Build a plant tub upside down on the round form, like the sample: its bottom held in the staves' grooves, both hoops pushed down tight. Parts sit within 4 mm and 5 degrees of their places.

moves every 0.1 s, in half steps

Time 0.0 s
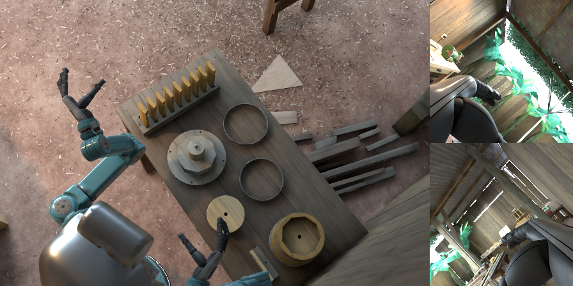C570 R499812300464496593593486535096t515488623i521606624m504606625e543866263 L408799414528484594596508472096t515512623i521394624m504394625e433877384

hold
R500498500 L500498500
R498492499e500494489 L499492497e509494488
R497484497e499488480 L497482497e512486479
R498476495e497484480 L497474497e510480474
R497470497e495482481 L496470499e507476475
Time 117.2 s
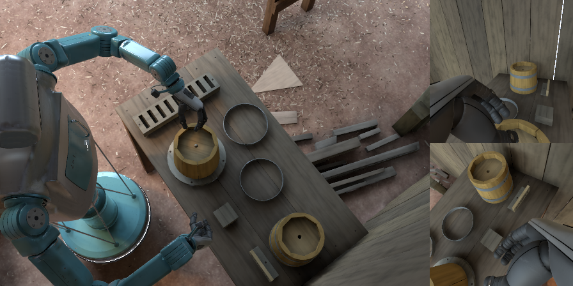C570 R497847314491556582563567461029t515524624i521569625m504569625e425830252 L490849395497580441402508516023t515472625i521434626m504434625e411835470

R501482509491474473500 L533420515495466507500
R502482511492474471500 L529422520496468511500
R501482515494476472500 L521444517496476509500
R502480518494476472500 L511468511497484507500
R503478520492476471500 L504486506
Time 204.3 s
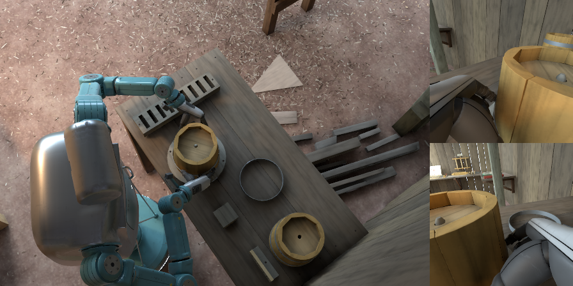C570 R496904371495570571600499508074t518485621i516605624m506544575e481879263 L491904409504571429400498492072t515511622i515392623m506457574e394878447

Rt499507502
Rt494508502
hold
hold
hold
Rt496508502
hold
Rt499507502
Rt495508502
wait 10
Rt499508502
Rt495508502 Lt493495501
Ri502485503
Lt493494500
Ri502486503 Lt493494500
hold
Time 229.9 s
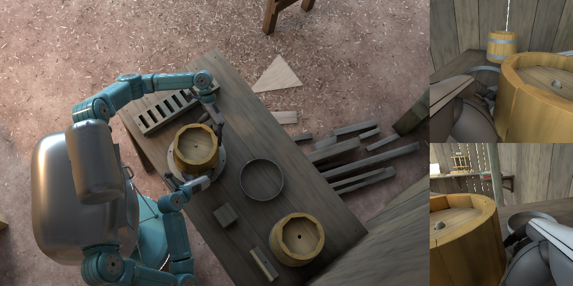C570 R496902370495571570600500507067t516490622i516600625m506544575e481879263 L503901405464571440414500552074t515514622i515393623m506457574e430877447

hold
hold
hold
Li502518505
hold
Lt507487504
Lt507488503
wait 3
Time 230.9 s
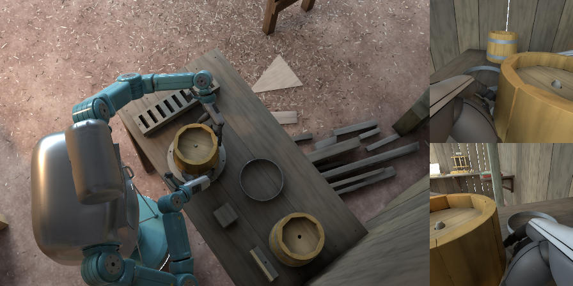C570 R496902370495571570600500507067t516490622i516600625m506544575e481879263 L503901405464571440414500552075t515514622i515393623m506457574e430877447

hold
hold
hold
hold
Lt507488503
hold
hold
hold
Lt507489503
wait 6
Lt506489503
hold
hold
Lt506490502
Lt505490502
hold
hold
hold
hold
Lt505493501
hold
hold
Lt506494501
hold
Lt505495501
Lt505495500
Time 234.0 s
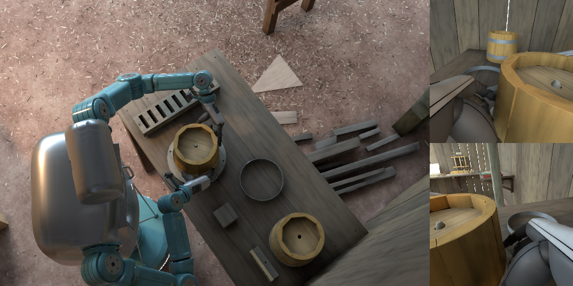C570 R496902370495571570600500507067t516490622i516600625m506544575e481879263 L503901405464571440414500552074t514513622i515392623m506457574e430877447

hold
hold
Lt505495501
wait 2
R491500512i504490502 L492508493
R491504512 L492512493
R491510512 L492516493
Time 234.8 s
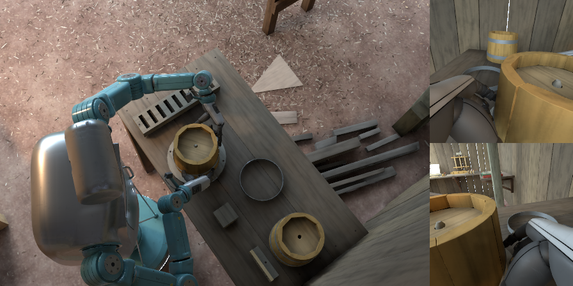C570 R496902370495571570600499507067t516490622i516600625m506544575e481879263 L503901406464571440414500552074t515513621i516393623m506457574e430877447

R491514512 L492522493
R491518512 L490526492
R491518514 L491526490
R491516514i502489503 L489524489t500494501
R492514514
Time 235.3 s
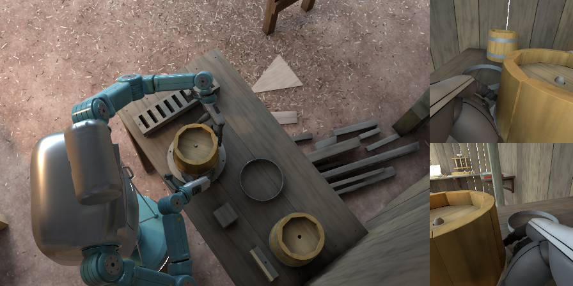C570 R495904370495570571600499508069t519489622i517602625m506544575e480880262 L503903406463571440415500552074t520514621i516393623m506457574e431877446

Lt498493502i500517504
Ri501488502 Lt497493502
Lt497492502
Rt499504500 L487522489t496491502
hold
Ri501488503 Lt495491502
Rt499504501
Lt494491502
Rt499504501
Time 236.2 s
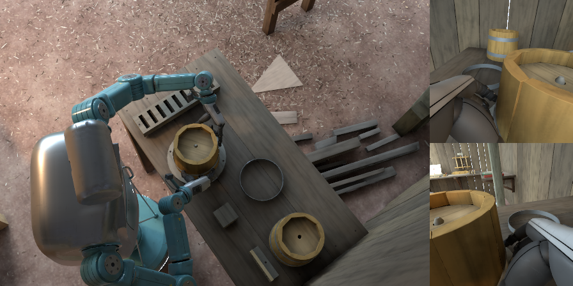C570 R496904370495570571600500508069t518488622i515602625m506544575e480879262 L503903406463571440414499552075t519515621i515394623m506457574e431877446

Lt493491502
Rt498504501
Lt493490502
Lt492490502
hold
Rt497504501 Lt492490501
Rt497504500 Lt491490501
hold
Ri503488503 L489522489t491490501
Rt497504501 Lt490490501
Li503517504
Lt490490501
R491512512t496505501 Lt489490501
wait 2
Lt489489501
Lt488489501
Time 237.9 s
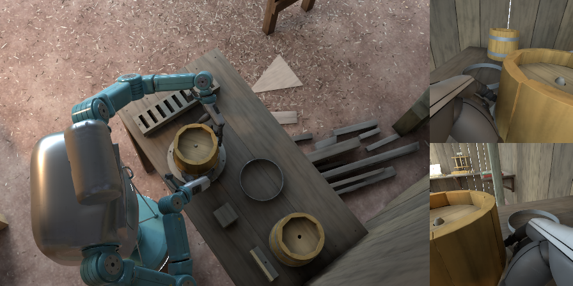C570 R495904370495570571600500508069t517489622i515602625m506544575e480880262 L503903406463571440414498551074t517514621i515394623m506457574e430877447

Rt495504500
hold
Lt487489501
hold
hold
Rt494504501 Li503516504
Ri503488503 Lt487488501
hold
hold
Rt494505500 Lt486488501
hold
Li504516504
Ri504488503
hold
Lt486489501
hold
Rt493505501
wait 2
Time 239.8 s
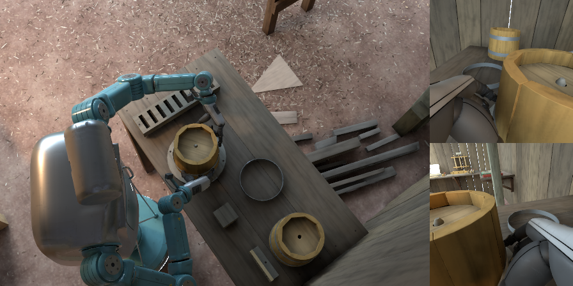C570 R495904370495570571600500507070t516488622i516602625m506544575e480880263 L503903405463571440414497550075t515515621i515394623m506457574e430877447

Rt493505500
Lt487489500
Lt487490500
Rt493505500
Lt485490499
Ri503488503
Rt492505501 Lt486490500
Lt485490500
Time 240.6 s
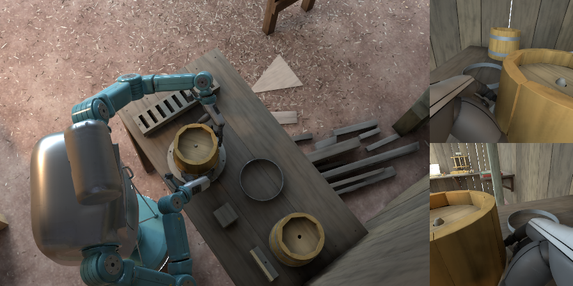C570 R495904370495570571600500507069t516489622i516602625m506544575e480880263 L503903405463571440413497550075t514516620i515394623m506457574e430877447

Lt488490501
Rt492506500 Li503516504
Lt493490502
Rt492505500 Lt492490502
Lt496490502
hold
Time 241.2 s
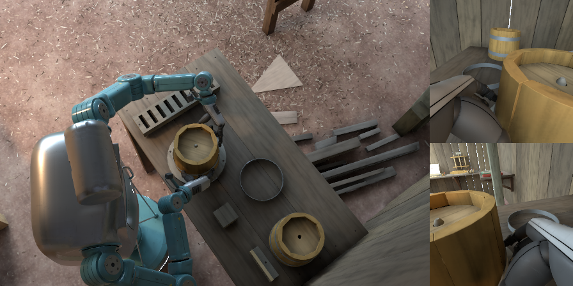C570 R495903370495570571600501507069t515489622i515602625m506544575e480880263 L503903405463571440414498550076t516516620i516394623m506457574e430877447

Lt499490502
Lt496490503
Lt497490503
Lt495491502
Li502516504
hold
hold
hold
hold
Li502516504
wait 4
Li502516504
hold
hold
Lt500491503
Lt496491502
Lt495491503
hold
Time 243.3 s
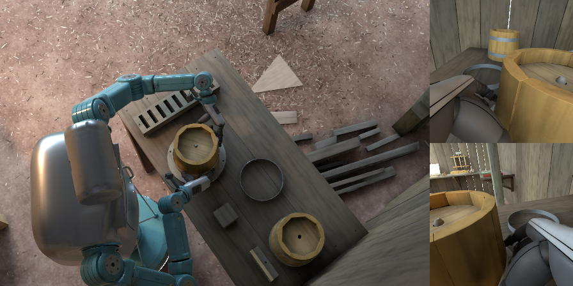C570 R495903370495570571600501507069t515489622i515602625m506544575e480880263 L503903405464571439414499551076t518517620i516394623m506457574e430877446

hold
hold
Lt495490502
hold
Lt496491502
Li502516504
Lt495491503
hold
hold
Lt495490502
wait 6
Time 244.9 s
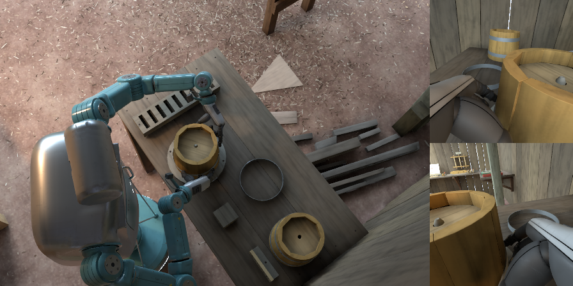C570 R495903370495570571600501507069t515489622i515602625m506544575e480880263 L503903405464571439414499551076t517517620i515394623m506457574e430877446

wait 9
Rt491505501
hold
hold
hold
hold
Rt492506500
hold
hold
hold
hold
Rt491505500
hold
hold
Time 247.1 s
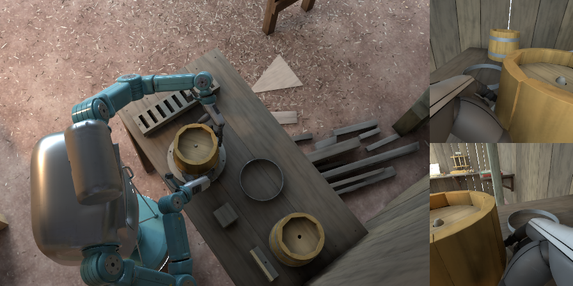C570 R495903370495570571600501507069t515489622i515602625m506544575e480880263 L503903405464571439414499551076t517517620i515394623m506457574e430877446

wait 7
Rt492505500
hold
Rt493505500
Ri504488503
hold
Rt494505500
hold
hold
R493510506e504498501 L490514498
R493508502t494504500 L494510504
R495508492t494504500 L501508515498502499500
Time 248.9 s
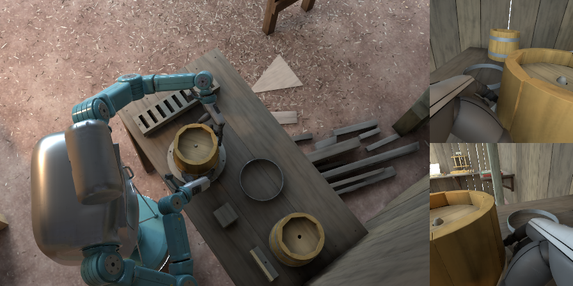C570 R495903370494570571600501507068t516490622i517602625m506544575e481879262 L503903407463571439414499551073t519514621i516397624m506457574e430877447

R496506481500496496500 L503506525498498499500t494492502
R496506483500496494500i501489502 L493506525500486500500
R494502493501496492500t502498501i501494501 L481502521500474500500t500501501i500507501
R494502500501498492500t504496501i500498500 L472502517501468498500t502504501
R496502500500500494500t504496501i500499500 L469502514501466498500t501504500i500501500
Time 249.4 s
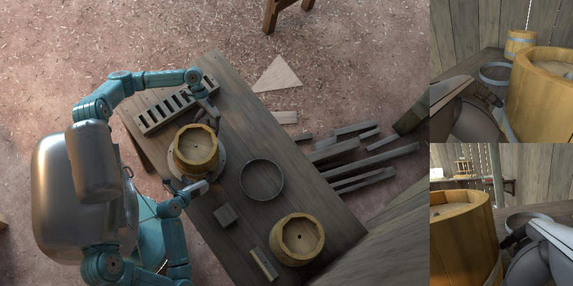C570 R495904367497571571600495509063t513490623i518593627m506544575e480879258 L501904412474571434407499536062t514510623i517409627m506457574e421877449

R496502500i499500500 L468502511500464500500t499502500i500499500
R497502501501498498500t501499500i499500500 L467500507500464500500t501501500
Ri499500500 L466500504499464497500i499493499
Ri499500500 L465502502498466493500i499488497
R499502504i498501499 L469502497499472491500i499489497
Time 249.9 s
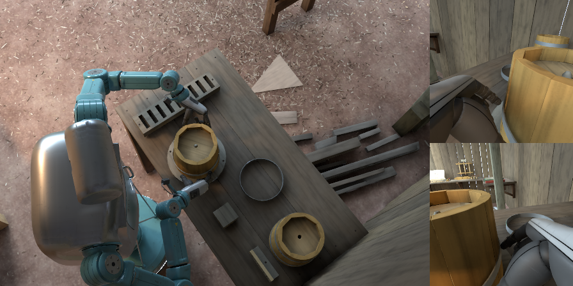C570 R494904367498570571599494509066t515488623i517595627m506544575e479880258 L493904413499571430400502503068t515512623i516401626m506457574e398876450

R499502508 L478502491500478494500
R499500515i499501499 L489500485500486496500i500497499
R499500519 L498500482
R497500520500500500500i501499501 L502502484
R497502520i502497501e505500519 L502502484
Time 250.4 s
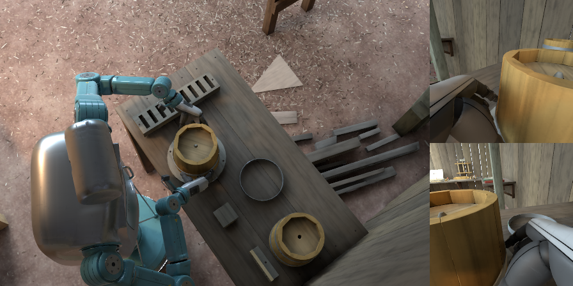C570 R495905370499571571599493508071t513486622i512602624m506544575e479881262 L491903410510571430401506492074t513514622i515393623m506457574e390877447

R494502521i504494502e505498519 L501502481
R493500523t503503501i505492502 L501504481t503497501
R493500525t505504502i506491503 L500506483t503495502i502504502
R493500525t506505502i507489503 L499506487t502494502i503506503
R491502522t508507503i508487504 L498508489499502502500t502492503i503508504
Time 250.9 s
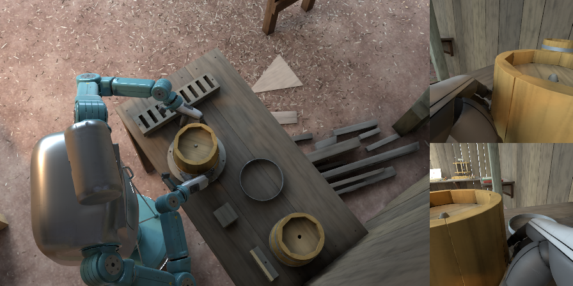C570 R495905371500571570600493507076t510483621i511603623m506544575e480881264 L491903407510571430401506491080t514518621i513389621m506457574e391877447

R491504522503494503500t509508503 L497512490499502504500t502491503i503510504
R491508522502494507500t511510504i509487504 L499516491498502506500t503490504i504511505
R493512523502494507500t511511504 L498522493498502506500t503489504i504512505
R491512522502496507500t512512505i508485505 L498524493498502506500t503487504i504514505
R492510521502496507500t513515506 L495526490500502506500t502485505i503514505
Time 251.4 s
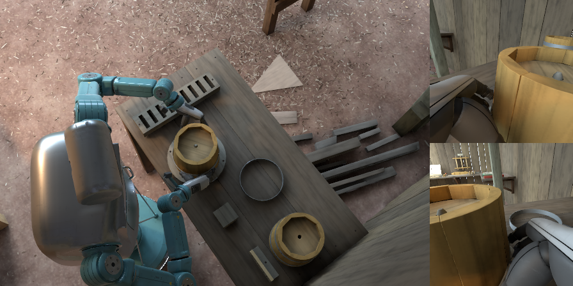C570 R495906372497571570600498508080t511480620i516607623m506544575e480881264 L492904408508571430400502491081t517519621i516389622m506457574e392877447

Rt513517506 L495524490500502506500t500484505i502515505
R490504520t513519506 Lt499482505i501517505
R490502520502498501500t513521507 Lt498481506i501518506
Rt513522507 Lt498479506i501519506
Rt514523507i503482505 Lt497478506i501520506
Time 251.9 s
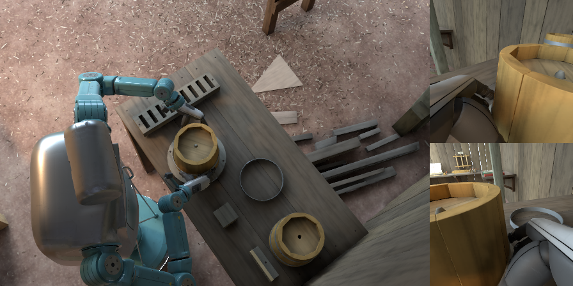C570 R495907372495571570600499508080t513481620i517608623m506544575e480880264 L492905408506571430400500491080t518519621i516390622m506457574e393877448

Rt514525507 Lt497477506i501520506
Rt515526508 Lt496476506i501521506
R492502516t515527508i502481505 L495516492499502502500t496474506i501522506
R495502509t515528507i502481505 L494512498t495473506i500523506
R496500500t515529507 L496506505499502504500t495473506i501524506
R498498493501500498500 L495500513t494474505i501524506
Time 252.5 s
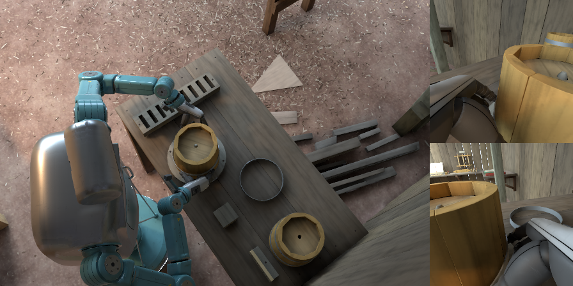C570 R494907371493571570600500510075t517486622i517607623m506544575e480880262 L491905409505571429400498491073t517513623i514393623m506457574e393876449

R503496486502502494500t511527505i501483504 L495500518501502498500t495476504i502522505
R503492482503502493500e497496480 L493504519501502492500t496483503i503516504
R500488489504500484500t507520503e496498488 L494506510503502480500t495490502i502509502
R503484499502500477500t504513502i500495501e493506495 L494508504504502472500t494496500i502504500
R501486503502502477500t502508501e490510503 L496508500504502472500t492500499i501499499
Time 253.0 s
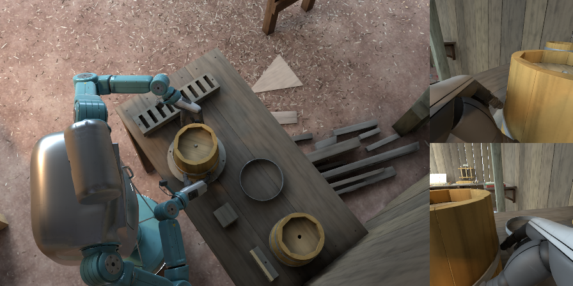C570 R494905366503570571599486510052t522501627i516593627m506544575e478880257 L490904414514570431401512491049t515497627i516411628m506457574e388877447

R500488504503502480500t501505501i501498501e492508503 L497508497502502477500t491503499i501494499
Rt500502500i500499500 L500504496501502485500t498509498i501491498
Rt499500500i500501500 L499502497t503513497i501489497
Rt499498499i500502499 Lt505511498i501489497
Rt498496499i500503499 Lt504508498i500488496
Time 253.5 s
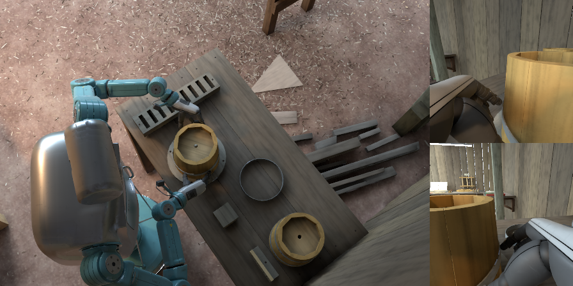C570 R494904367508569572597480509056t519498626i516594627m506544575e477881258 L490904413520570431402520492066t514510624i517401626m506457574e386879443

Rt498495499i500503499 Li499491497
Rt498494499i499507499 Li499495498
Rt497494498i499509498 Li499497499
Rt498495498i499508498
hold
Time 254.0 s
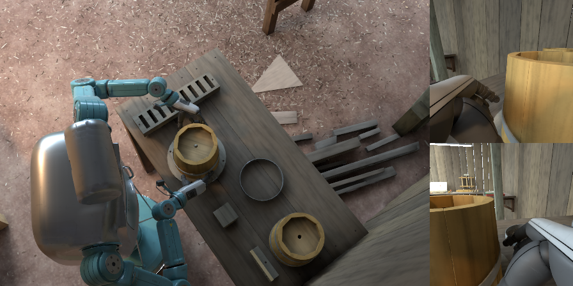C570 R494904367508569572598480509069t516490623i515604624m506544575e477881258 L490904413520569431402520492071t515512623i516395624m506457574e386879443

Rt499498499
hold
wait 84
R501498498499500502500 L500504500499500504500
R501498498500500504500 L501508503
R501498498 L501506503499500504500
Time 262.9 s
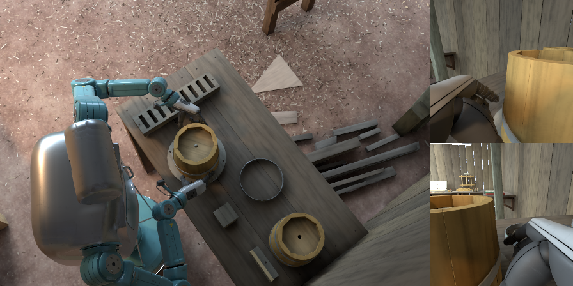C570 R494904367507569572598481509071t515488623i515606624m506544575e477881258 L490905413519569431402519492071t515512623i516395624m506457574e386879443

R501498498499500502500 L500504500
hold
R502500501
hold
hold
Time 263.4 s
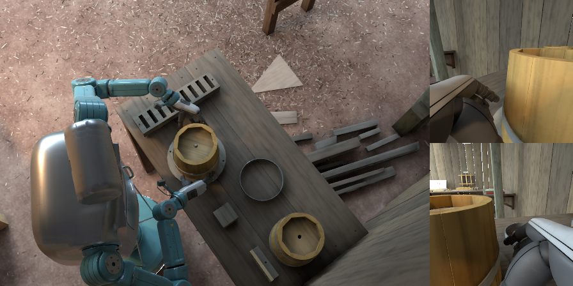C570 R494903367506570572598482509071t515488623i515606624m506544575e477881258 L490906413518569430402518492071t515512623i516395624m506457574e386879443

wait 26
R498500506 L500500494
R498500512 L502500488
R499500515 L501500485
R498500516 L502498484
R498500516 L502500484
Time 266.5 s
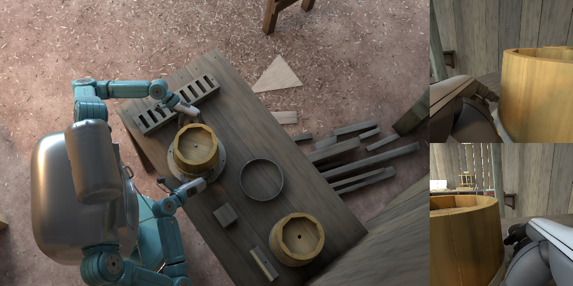C570 R494903369506570572598482509071t515488623i515606624m506544575e477882261 L491906411518569430402518492072t515512623i515394624m506457574e386880443

R499500515 L502500484
R498500516t502500501 L500500483500500500500
R497500518t504501501i502498501 L499500480
R497500518 L499502480t505496502
R495500518t508506503i503495502 L499502480t508494502i503505502
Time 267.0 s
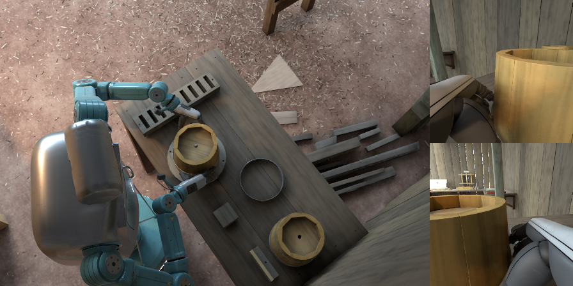C570 R494903372506570571598482509080t510481620i513610622m506544575e478882264 L491905408519570431402518492079t510518621i513390622m506457574e387880442

Rt509509504 L500502483t509492503
Rt510511505i504492504 Lt510490504i505508504
Rt511513505i505490504 Lt511489504i505510504
Rt512515506i505489505 Lt513488505i506511505
Rt512516506i505488505 Lt513487505i506512505
Rt513517506i505487505 Lt514485505i506513505
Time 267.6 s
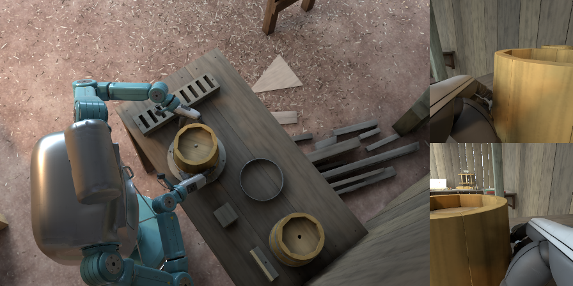C570 R494904372507570571598482509081t511481620i514611621m506544575e477883264 L491905408519570431402518492080t511518620i513389621m506457574e387880442

Rt513519506i505486505 Lt514484505i506514505
R497498514501500503500t514520507i505485506 L499500485497502503500t515483506i507514506
R497498514502500507500t514522507i505484506 L500500483498500506500t515481506i506515506
R499500515503498510500t515523507i505483506e508494512 L500500483496500509500t515481506i506517506
R499500515503498510500t515524507i504481506 L500500483496502511500t516481506i506517506
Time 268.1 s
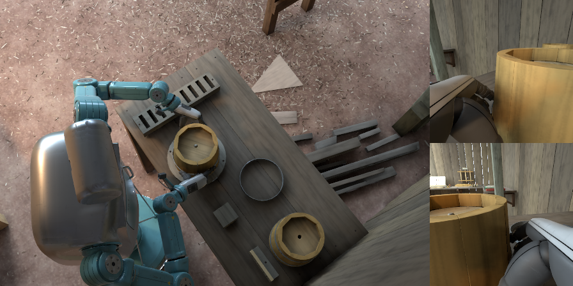C570 R494904372504571571599486509081t512481620i515611622m506544575e478882264 L491905408517571431402515491080t512518621i515390622m506457574e388880443

R496502516500500511500t516525507i504480506 L500500483498502512500t516480506i506518506
R496504516499500513500t515527507 L501500481497502514500i505519506
R494504517501498513500t515528507i503480506 L499500480495502513500t516478506i505520506
R494506517501498513500t515530507i503479506 L499500480495502513500i504521506
R494506517501498513500t515532507i503478506 L499500480496500511500t516476506
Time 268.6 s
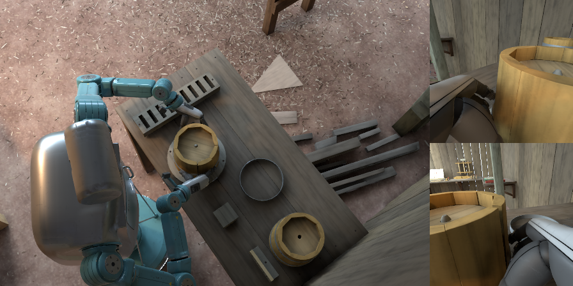C570 R495904372498571570599495509081t514481620i516609622m506544575e480880264 L492904409509572431400505492080t513518621i516390622m506457574e391878447

R495504519500498511500 L499500480496500509500i504523507
R493502519501500509500t515533507i503477506 L499500480t517475507
R491502518502500505500i503476506 L499500480497502503500i504524507
R491502518 Li504525507
Rt515534507i503476506 Lt517474507
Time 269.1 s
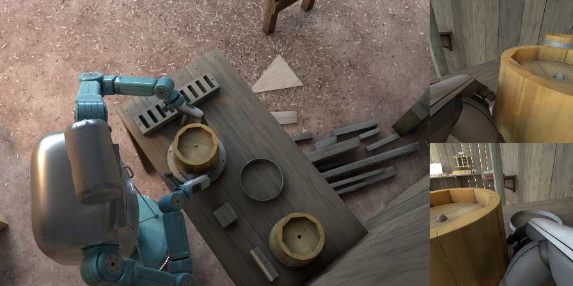C570 R495905372495571570600499509080t515480620i515608623m506544575e480880264 L492904409506572431400501492080t514519620i515392623m506457574e393877448

Rt515535507i503475506 Lt517472507i505525506
Lt516471507
Rt515536508i504475506 Lt516469507i504525506
R490500520t515537508i504475506 L496504481t516468507i505526506
R490502522i504474506 L496504483t516467507i505527506
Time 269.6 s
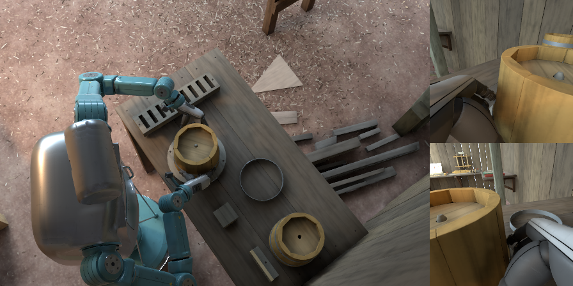C570 R495905372494571570600499509080t515480620i515607623m506544575e480880264 L492904409506572431400501492079t515518621i515392623m506457574e393877448

R487504523t515538508 L496508483t516466507
R487508523t515539508i504474506 L496510481i504529507
R488514521t515540508i504473506 L496514481t515466507
R488516521t515541508 L496516481t515465507
R487516523t514542507 Lt514464507
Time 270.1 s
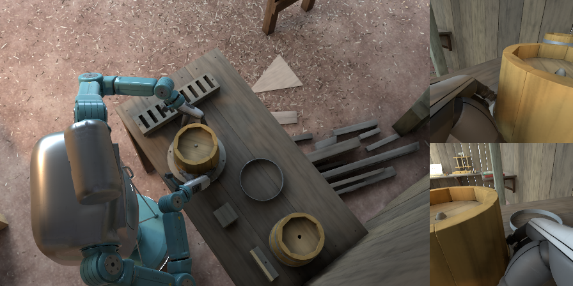C570 R495905372495571570600499508080t515480620i515607623m506544575e479881264 L492905409506572431400501492079t516518621i516392623m506457574e393877447

R489512524t514543507i504472506 L495512479t514463507i503529507
Rt514543507 Lt514462506i503530507
Rt514544507 L497506480497500503500t514461506
Lt515461506i504531507
Rt513544507 Lt515460505
Li503532507
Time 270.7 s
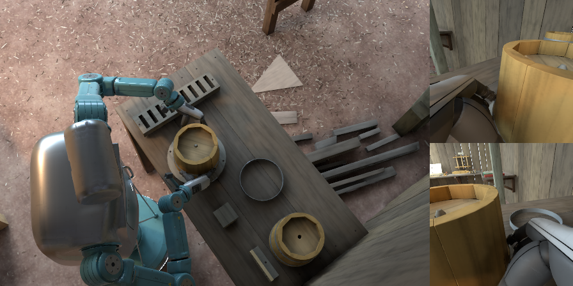C570 R495906372495571570600499508080t515481620i515607623m506544575e479881264 L491907409506572431400501492078t515516621i516391622m506457574e392878447

R489512524i503473506 L497508480t515459505i503533507
R489516524 L496510481t515460505
R489518524e499506519 L496514481t515461506i504534507
R489520524 L496516481
L497516480t514463505i504534506
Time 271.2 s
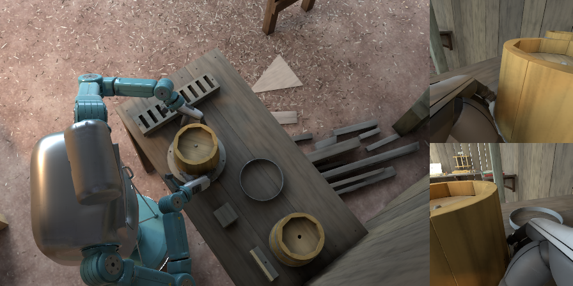C570 R495908372495571570600499508079t515481620i515607623m506544575e479881263 L491908409506572431400501492077t516516622i515392623m506457574e392878447

R488512525i504474506 Lt513464505i504535506
L497508480t513464506
hold
Lt513465506
hold
Ri505475506 Lt512465506
R488512525t513544507 L496510481t512466506
R488514525 L496512481i504536506
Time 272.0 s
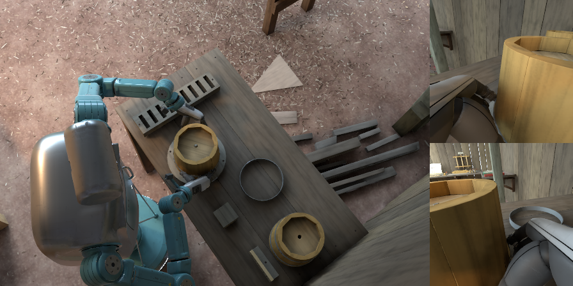C570 R495909372495571570600499508080t515481620i515607623m506544575e479881263 L492908409507572431400501492077t516517621i516392623m506457574e392878446

R488516525
Lt511466506
Rt512544507 Li503536506
Ri504476506 Lt511467507
hold
Lt510467507
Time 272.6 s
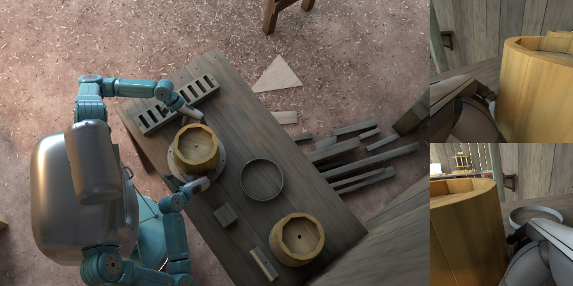C570 R495909371495571570600499508080t515481620i515608623m506544575e479881263 L492909409507572431400502491077t516517621i516393623m506457574e392879446

L495512481t510466507
R488514525 Li503536505
L495514481497502503500t510465506
Ri504476506
Lt510464506
hold
Lt510463506
hold
Ri504477505 Lt510463506
Lt509464506
R489512524 L496510481
R490510522 Lt509465506
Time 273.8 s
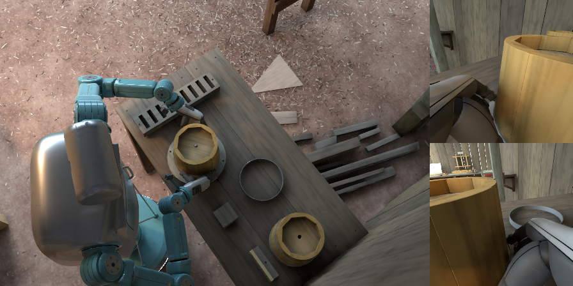C570 R495909371495571570600499508079t515481621i516608623m506544575e479882263 L492909409507572431400501491077t515516621i515393623m506457574e392879446

R491508518 L498508484
R492506516t511543506 L498506484t509466506
R492502514i503477505 L499504485497502503500t509467506
R494500510 L499504487
Lt509468506
